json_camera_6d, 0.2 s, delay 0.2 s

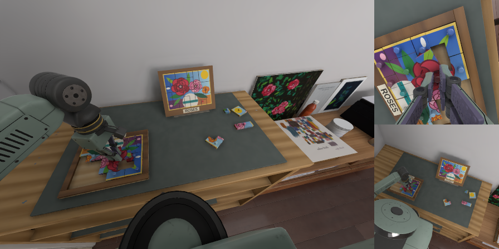R -247 102 429, 0 68 73, -10 73 -68, 9. Base. Camera 466, 0 -68 -73
{"arm": {"position": [-0.247, 0.102, 0.429], "rotation": [0.995, 0.077, -0.070, -0.104, 0.729, -0.677], "gripper": 0.009}, "base": [0.000, 0.000, 0.000]}

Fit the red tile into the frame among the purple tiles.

{"arm": {"position": [-0.241, 0.119, 0.426], "rotation": [0.956, 0.216, -0.197, -0.292, 0.699, -0.653], "gripper": 0.000}, "base": [0.000, 0.000, 0.000]}
